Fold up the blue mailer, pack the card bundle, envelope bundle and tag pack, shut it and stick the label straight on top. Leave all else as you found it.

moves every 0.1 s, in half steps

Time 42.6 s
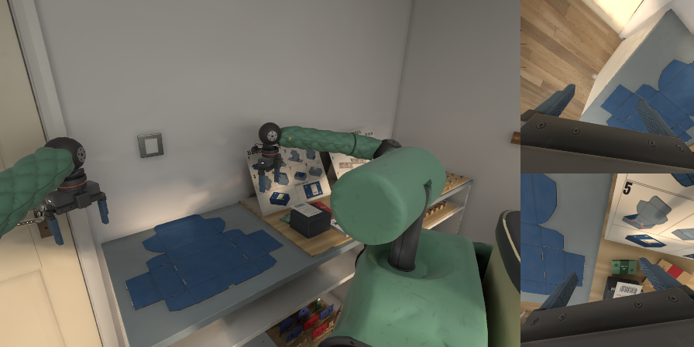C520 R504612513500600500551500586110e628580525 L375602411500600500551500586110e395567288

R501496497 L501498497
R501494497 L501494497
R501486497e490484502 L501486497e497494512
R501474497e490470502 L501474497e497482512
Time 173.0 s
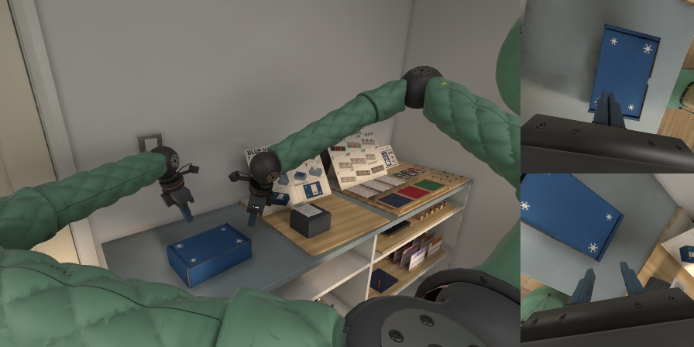C520 R489612449483592534518469593047e614511454 L439611443522596519563501422000e396554310

R546490556466558503500 L515480457506500490500
R545492558468560502500 L509488476504500494500
R545490558470560501497e527532516 L506494493
R544492556475560499500e519524511
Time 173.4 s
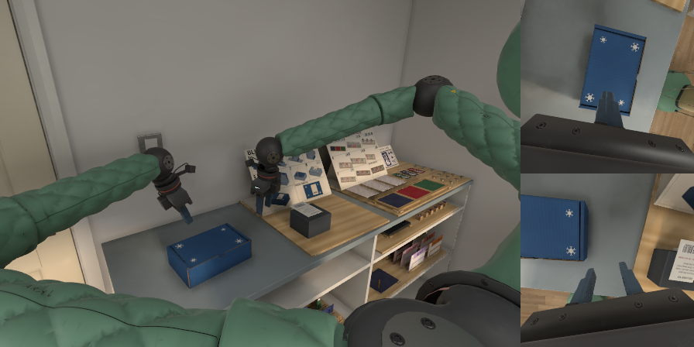C520 R499611462492598516559492580044e625517458 L440609438526594522563501422000e395555303

R543490557480562494500e509522509
R540492556481564489500e494518505
R538492557486562485500e481512502
R537494555491560480500e469510499
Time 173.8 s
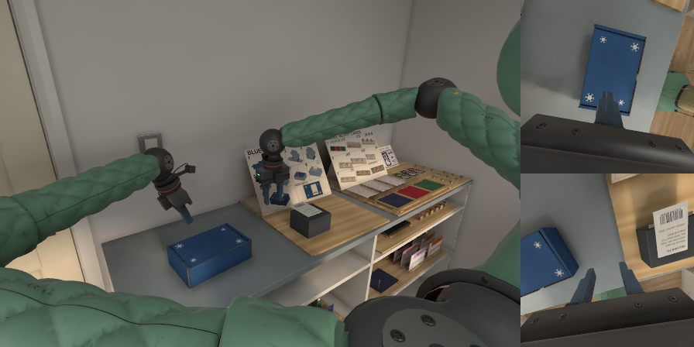C520 R507610474504600503589495545044e627519459 L440609438526594522563500422000e395555302

R537494555493560477496e460510499
R536494558492562475500e453516500
R536494558493562472495e448516498 L504496498
R536498556493560472500e446524499
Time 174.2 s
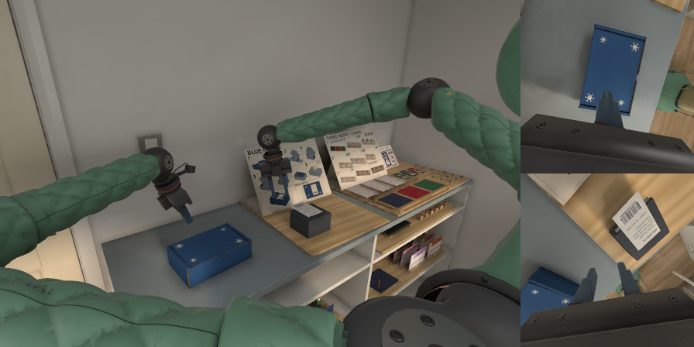C520 R515609487521597491598479502039e621519458 L440609438526594522563500422000e395555302

R536494556494562474500e447528501
R536494556494560474500e450536502
R537496555494560474497e446542503
R535500554494560474500e446550503
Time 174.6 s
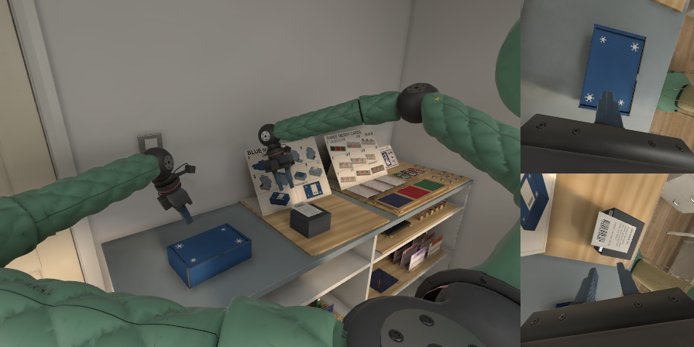C520 R522608500532591473582459460036e615523458 L440609438526594522563500422000e395555302

R535502554494558474500e446556503
R533516551495554476500e448564503
R529534542495546480500e451574503
R518546525497526488500e453570503
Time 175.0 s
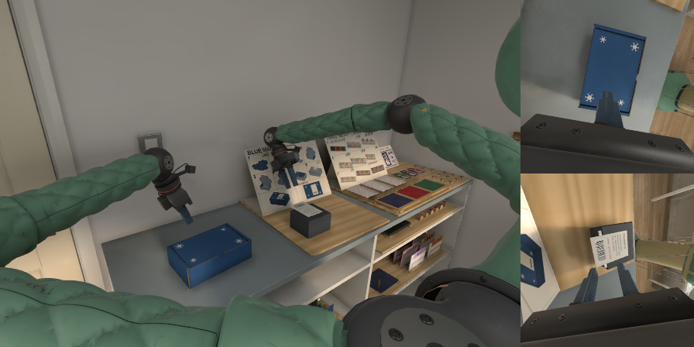C520 R528612511532583455552445434036e609532459 L440609438526594522563500422000e395555302

R511546508500508496500
R503528496
hold
hold
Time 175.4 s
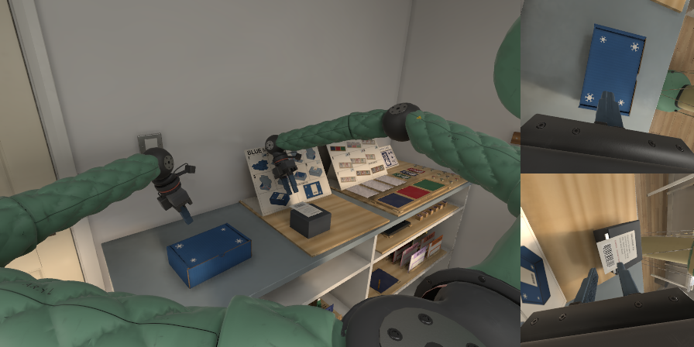C520 R529619512533583454548444433036e607536460 L440609437526594522563500422000e395555302

hold
hold
hold
R504498500
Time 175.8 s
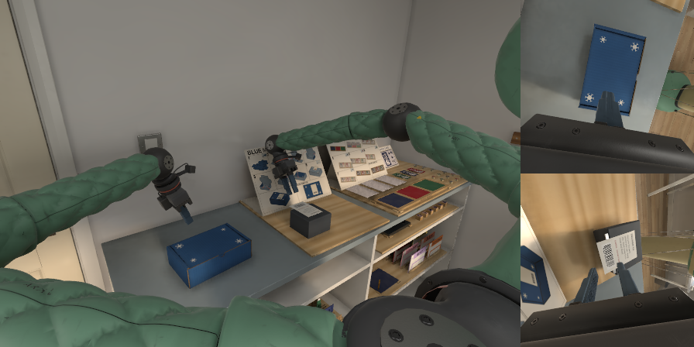C520 R529619512533583454548444433036e607536460 L440609438526594522563500422000e395555302

R504498500 L502498499
R504498498
hold
hold
hold
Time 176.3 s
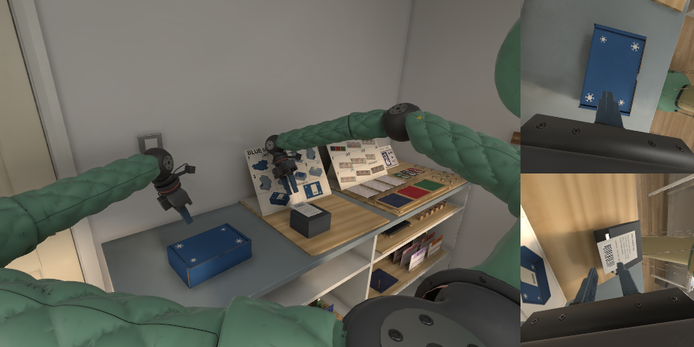C520 R529620512533583454548444433036e607536460 L440610438526594522563500422000e395555302

R512510492
R519524484
R522532481
R521532479
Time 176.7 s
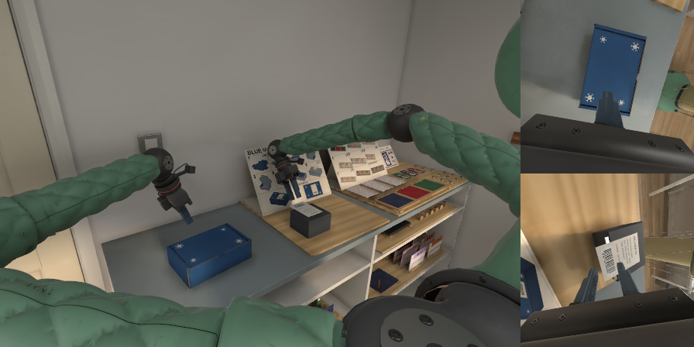C520 R532625509533583454548444433036e611537461 L440610438526594522563500422000e395555302

R517530481
R514520487e485522501
R507510492
hold
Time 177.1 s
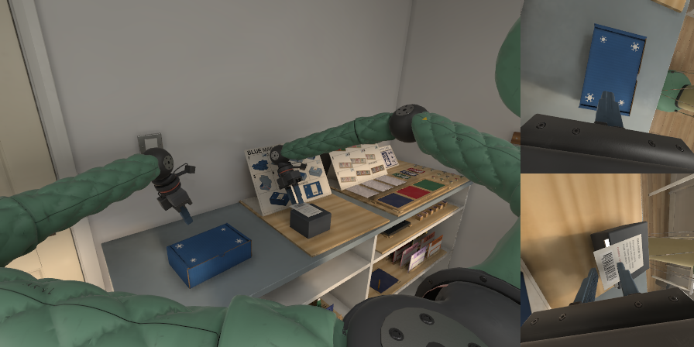C520 R534630507533583454548444433036e614537461 L440610438526594522563500422000e395555302

hold
R504496498500500500487
hold
hold
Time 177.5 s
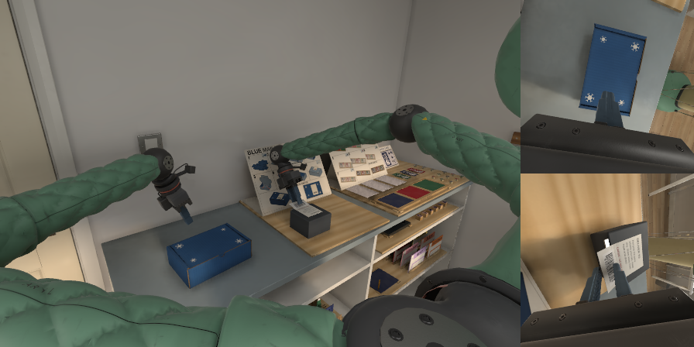C520 R534629506533583454548444433023e614537461 L440610438526594522563500422000e395555302

hold
R504496498500500500493
R504492498
R504486498500500500494
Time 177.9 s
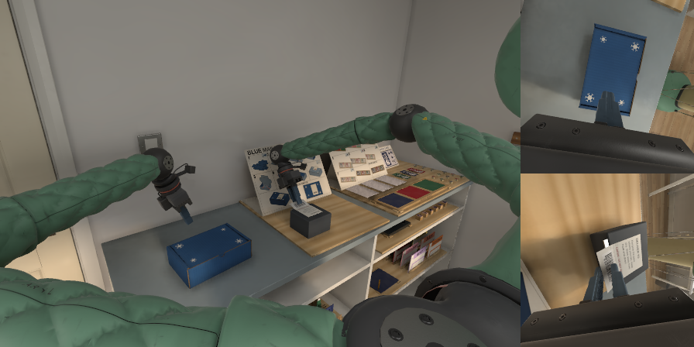C520 R534628507533583454548444433010e614537461 L440610438526594522563500422000e395555302

R505480497
R506480495
R507480492501500502497
R508482489
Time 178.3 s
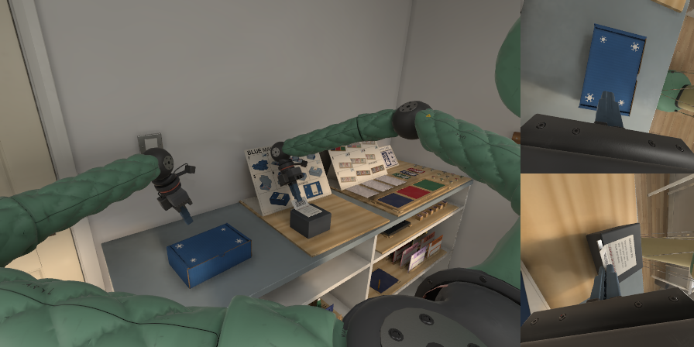C520 R535625505532583454548444433001e616535461 L440610438526594522563500422000e395555302

R508488494500500500505
hold
hold
R502498499500500500495
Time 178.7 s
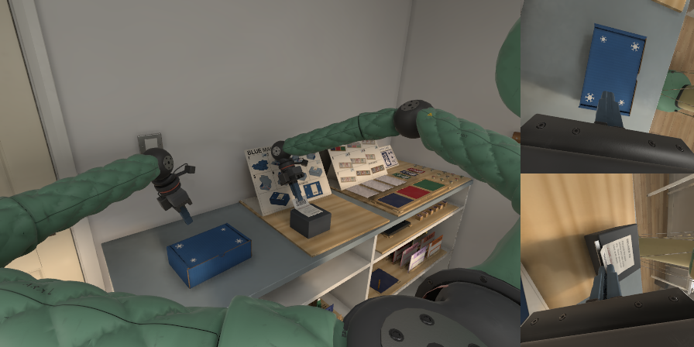C520 R535624505533583454548444433003e617534461 L440610438526594522563500422000e395555302

hold
hold
R504496498
hold
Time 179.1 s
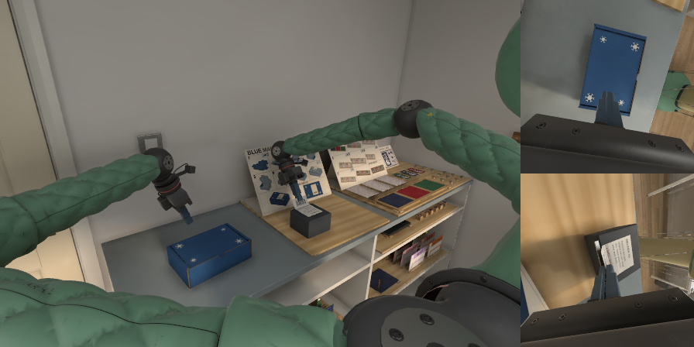C520 R535624505533583454548444433000e617534461 L440610438526594522563500422000e395555302

hold
hold
hold
R504488498
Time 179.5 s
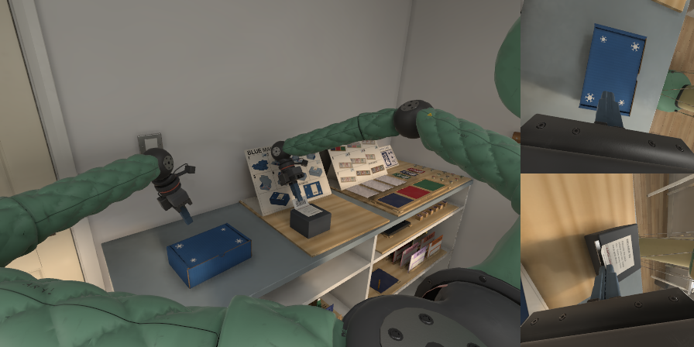C520 R535624505533583454548444433000e617534461 L440610438526594522563500422000e395555302

R504478498
R504470498
R504462498
R505452496e482492495
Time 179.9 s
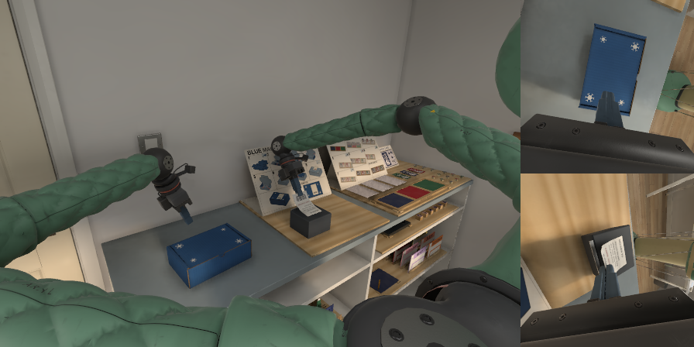C520 R535618505533583454548444433000e618531461 L440610438526594522563500422000e395555302

R506440495e488484493
R507428492e490482494
R507420492e489478492
R502418490501494502500e484476490
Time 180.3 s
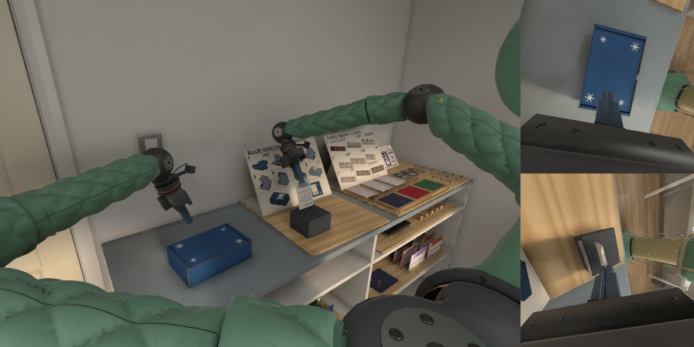C520 R536602503533583455549444433000e621523459 L440609438526594522563500422000e395555302

R492424488503486505500e480478490
R479448479504470514500e479484492
R468472469507454519500e480490494
R462490463508446523500e482496495
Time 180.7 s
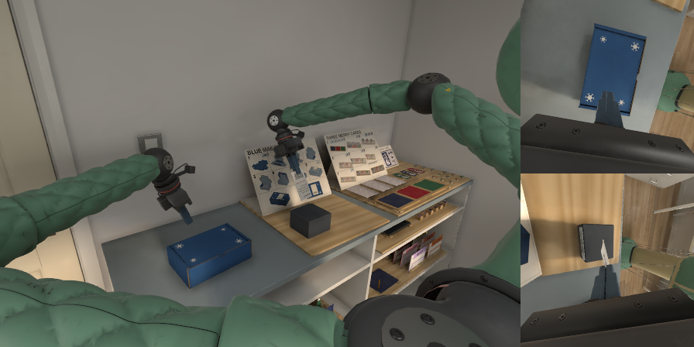C520 R530593498534588467570453447000e621515457 L440610438526594522563500422000e395555302

R462498463508444523500e485498496
R465502464508444523500e488502499
R465502464508446523500e492506502
R463504464508446523500e495510503
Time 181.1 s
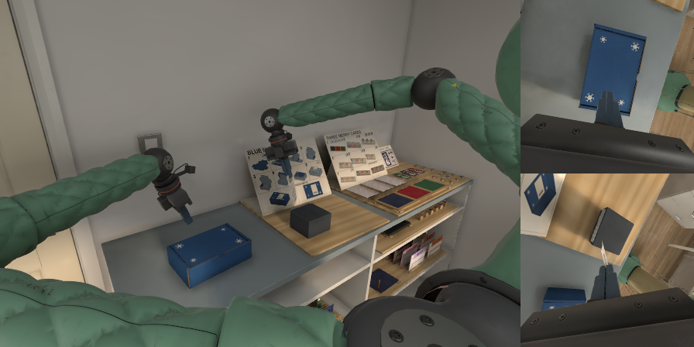C520 R521594491528595486593470479000e623512456 L440610438526594522563500422000e395555302

R463504464508446523500e497510504
R463502464507446523500e500512504
R462502463507446523500e503514505
R462504463508446523500e501518506
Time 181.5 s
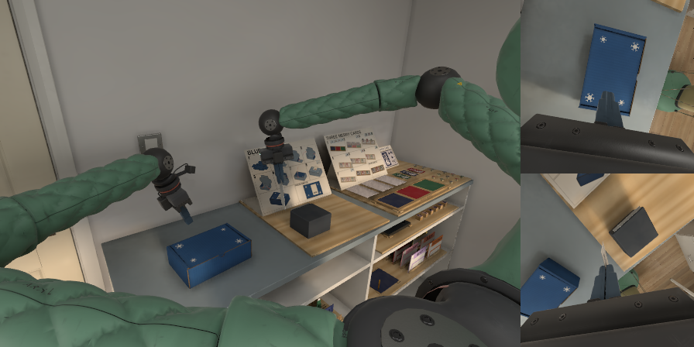C520 R512596483514599501597486518000e626511456 L440610438526594522563500422000e395555302

R462504463510444522500e499520507
R463506464512444516500e494520507
R461506465513444514500e485518505
R458508462516444510500e477512502
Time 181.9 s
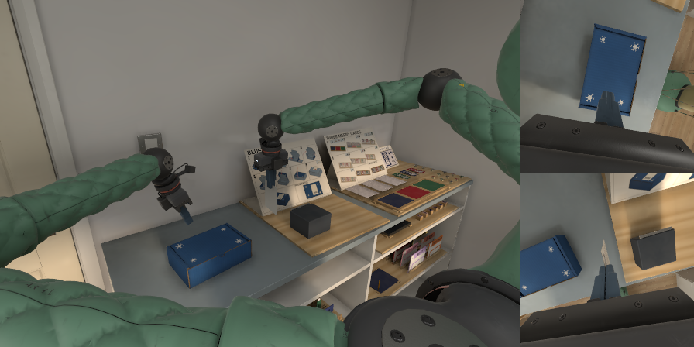C520 R503597476499599513582493556000e628512456 L440610438526594522563500422000e395555302

R460508463520444506500
R459508464525444501500
R460510466526446499500
R460510466530448497500e449496491
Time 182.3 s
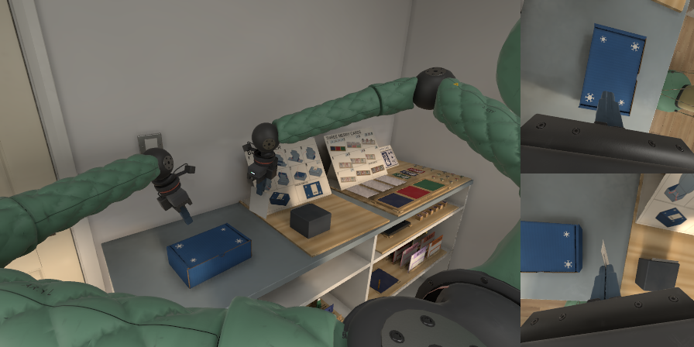C520 R494600468490595529553480582000e623512456 L440610438526594522563500422000e395555302

R462510467532450493500e445488486
R460510468534450493500e443490487
R461510470532452493500e446496488
R461512470534450493500e447498487
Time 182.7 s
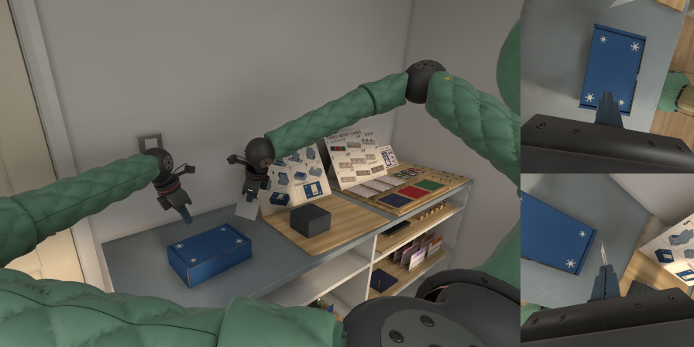C520 R485603462481586547518457588000e613507452 L440610438526594522563500422000e395555303

R463512469534450493500e447498485
R463510469531450492500e449498486
R460510468531452492500e450502488
R458512467534450493500e449504486
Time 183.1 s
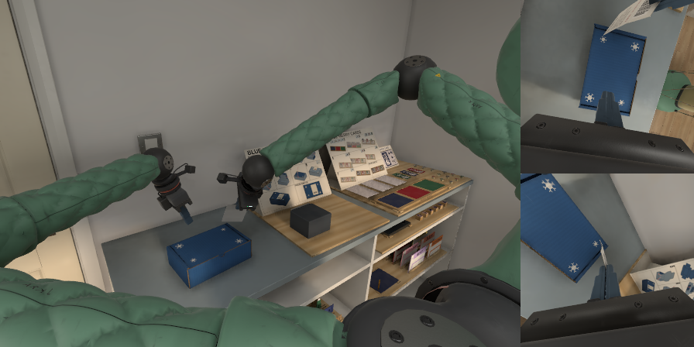C520 R475606455467575557483436575000e604504449 L440609438526594522563500422000e395555303

R455510466532450493500e448506485
R450510464530456493500e444508485
R444508460526460494500e437512484
R445504464516476497500
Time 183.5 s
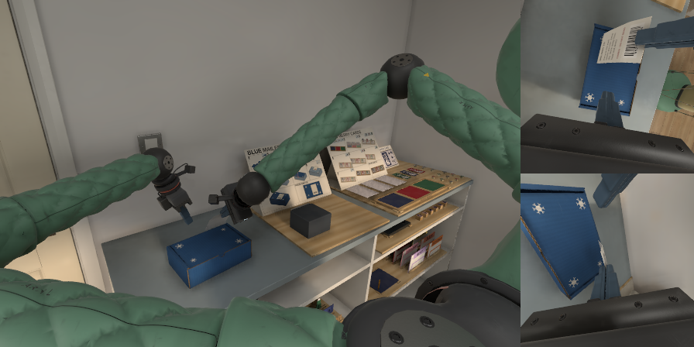C520 R463609448452565559459424551000e594503444 L440609438526594522563500422000e395555303

R454498473506490499500
R475496485
hold
hold
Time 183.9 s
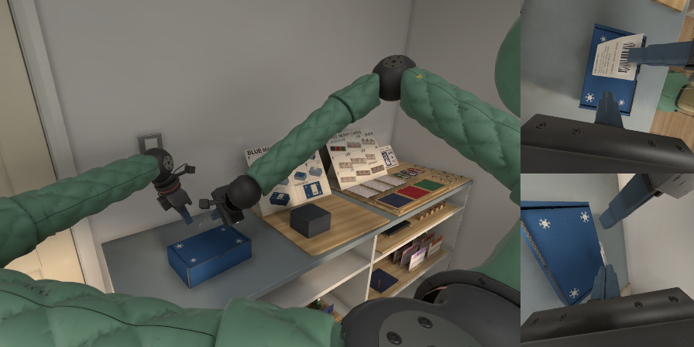C520 R458609445451565558458424549000e588504443 L440610438526594522563500422000e395555303

hold
hold
R501498497
hold
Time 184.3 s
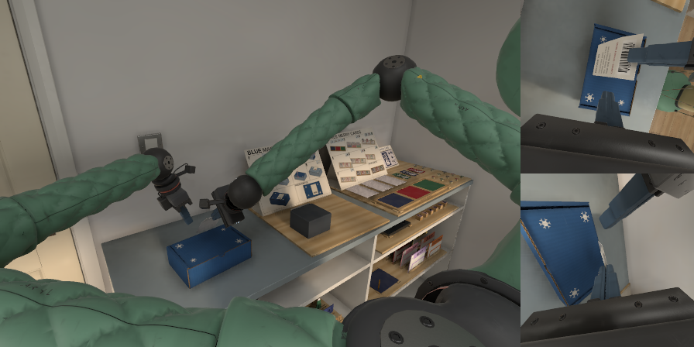C520 R458609445451565558458424550000e588504443 L440610438526594522563500422000e395555303

R501496497
hold
hold
hold
R507528497 L510514517500498500500
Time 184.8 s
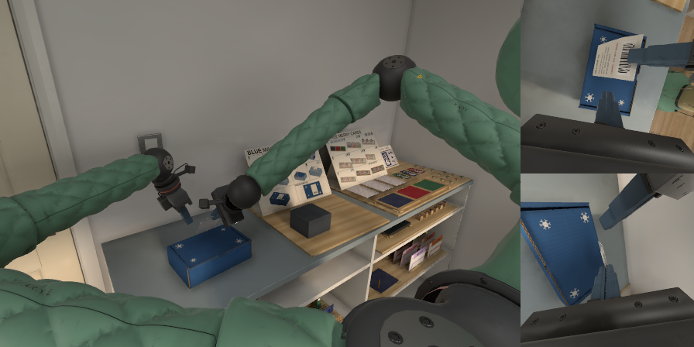C520 R458609445451565558458424550000e588504443 L440610438526594522563500422000e395555303

R514556491e477548511 L518532533
R518564487e476548509 L524544546
R518550482e480542509 L522544547500498500500
R516540482e482540509 L521536539
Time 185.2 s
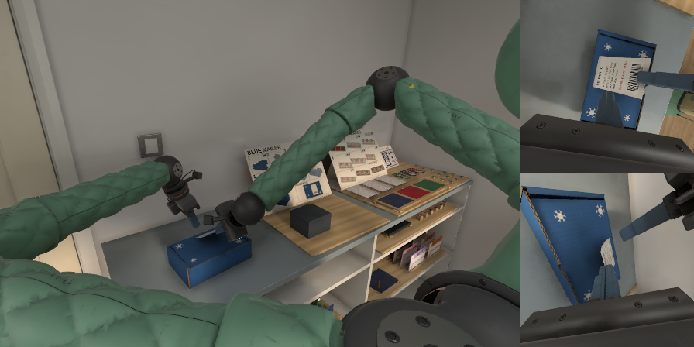C520 R461621442451565558458424550000e585511445 L444619447526594521564500423000e397558313

R511532486e481536507 L516524525
R508526489e483534506 L512512512
R506518493e486528504 L504500503
R505512496e488524503
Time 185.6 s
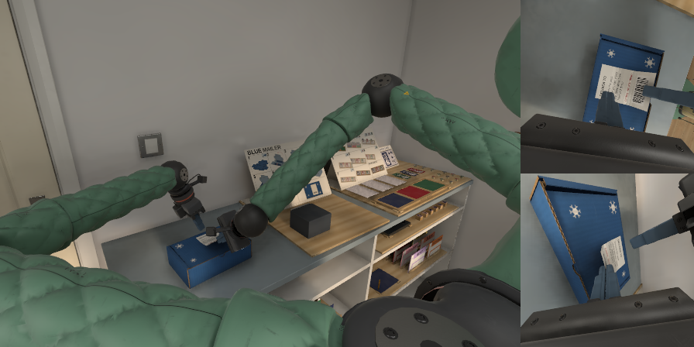C520 R462628440451565558458424550000e584516446 L446623450526594522564500423000e398560316

hold
hold
hold
hold
hold
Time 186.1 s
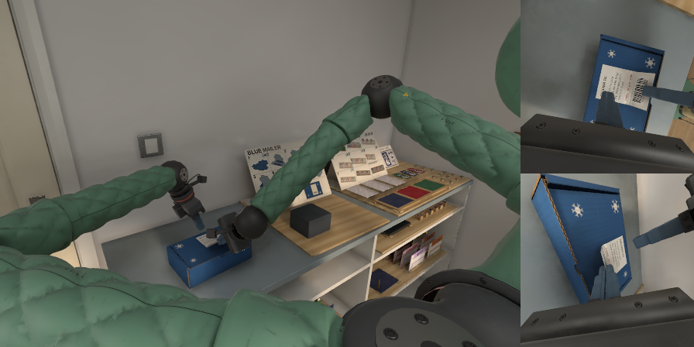C520 R462628440451565558458424550000e584516446 L446623450526594522564500423000e398560316

R504496500
R505494502 L504494498
hold
hold
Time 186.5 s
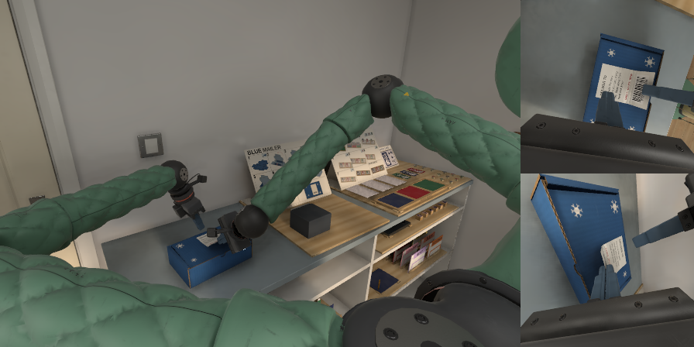C520 R463628441451565558458424550000e584516446 L446622450526594522564500423000e398559316

hold
L515516513
L527534525
L526540523
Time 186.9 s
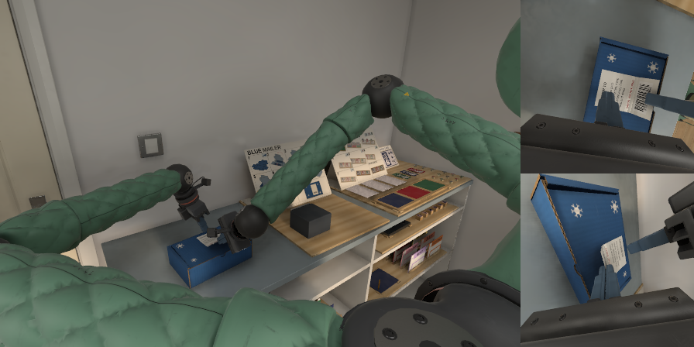C520 R463628441451565558458424550000e584516446 L449627454526594522564500423000e399561320

L517532512
L508520503
L504510498
L503506496
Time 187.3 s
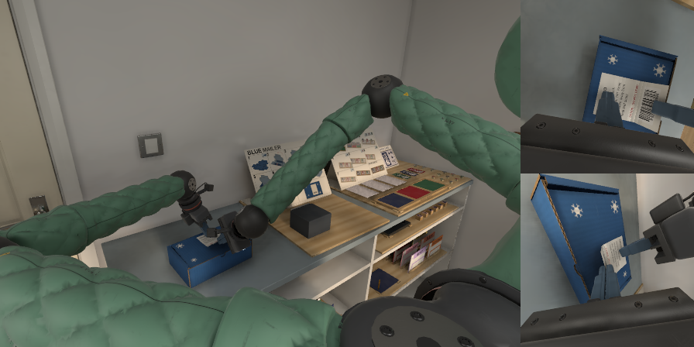C520 R463628441451565558458424550000e584516446 L450632455526594522564500423000e399564322

L504506498
L504506498
R504498498500500500510 L504506500
R504496498500500500508
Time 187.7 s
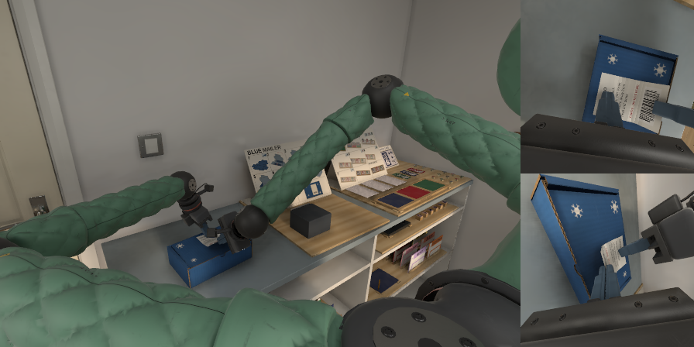C520 R463628441451565559458424549000e584516446 L450632455526594522564500423000e399564322

R504492498500500500509
R508486494
R512482488
R518474478
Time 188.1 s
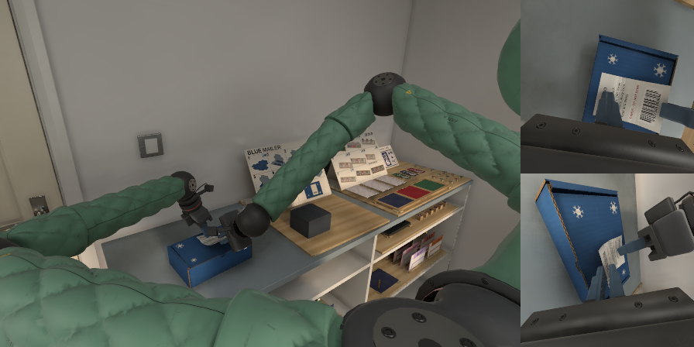C520 R464626439451565558458424549009e585515446 L450632455526594522564500423000e400564322

R525466473500500500520
R533452471499498498500e519466493 L504498498
R542442476496494497520e537452494 L510488493500500500522e503496507
R556434496490480489500 L525480473
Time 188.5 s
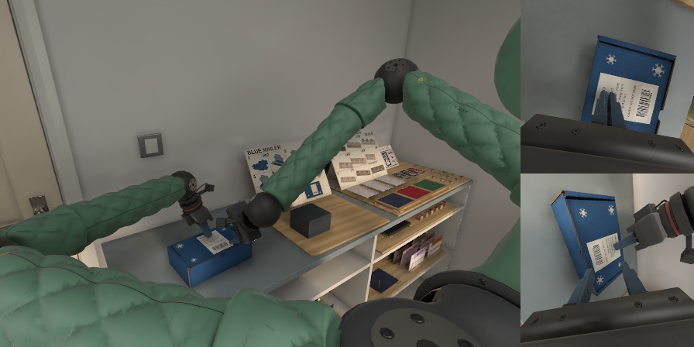C520 R471616433450567555455426549048e591506445 L451631454526594522564500423014e399563322

R569432516485466483514 L540478454500500500525
R570436526484462481500 L545488450
R564448527484464481508 L539502457
R548460526486470485500e566466495 L521512474
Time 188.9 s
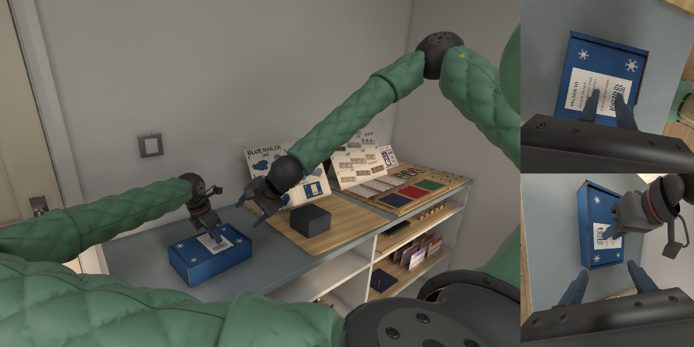C520 R485603439448579534433438542071e614490443 L459630444526594522564500423028e398563316

R532470520490478489500e553500510 L505514491
R519484513495488494500e528514513 L500512500
Re504514509 L502510499496500497500
L504506498
